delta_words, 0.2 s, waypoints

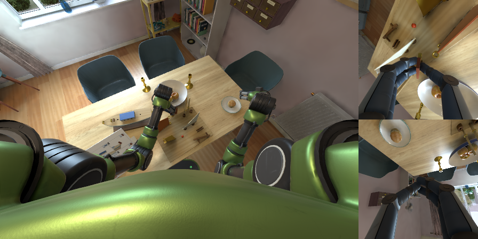R 377 576 424, -12 71 70, -98 1 -18, 0, tips 0 -4 145, 12 5 146, -12 5 146. L -55 742 383, 38 92 -9, -86 39 33, 0, tips 0 9 144, 12 -8 146, -12 -8 146. Base. Head 0 66. Camera 1732, 0 91 41, 100 0 0

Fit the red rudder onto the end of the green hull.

R right 0t500502500i500499500m500499500 L left 28 down 1 away 22 tipnear 2 cw 14 tipleft 9t500478488i500520490m500520489 B500500500
